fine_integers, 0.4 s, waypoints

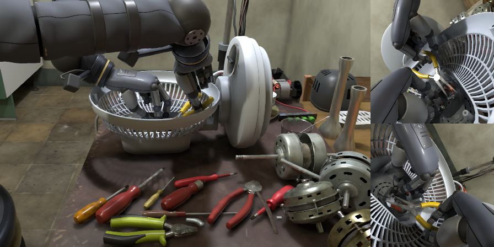R 710 8 100, 31 4 -95, -17 99 -1, 1, tips 15 36 125, 16 58 126, 6 45 63, -10 43 56, -22 42 51. L 626 51 50, 39 5 -92, -92 1 -39, 0, tips 14 -39 123, 23 -48 125, 6 -57 125, -10 -41 60, -22 -40 54. Camera 666 -646 396, 3 89 -45, 100 -2 2
71010,834,10016,-2396,28182,196,79,1534,3556,12451,1613,5782,12596,625,4489,6264,-1015,4310,5577,-2202,4172,5069,62585,5078,5002,-19818,19823,-3528,0,1403,-3930,12265,2282,-4818,12465,606,-5701,12517,-952,-4087,6042,-2154,-4029,5432

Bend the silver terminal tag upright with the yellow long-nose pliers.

71121,783,9790,-2464,28272,241,535,1434,3256,12451,1513,5982,12496,621,4490,6253,-1040,4253,5609,-2121,4093,5133,62553,5315,3678,-19923,19907,-3331,0,1598,-4147,12234,2230,-4619,12389,571,-5094,12368,-956,-4098,6032,-2137,-4030,5420
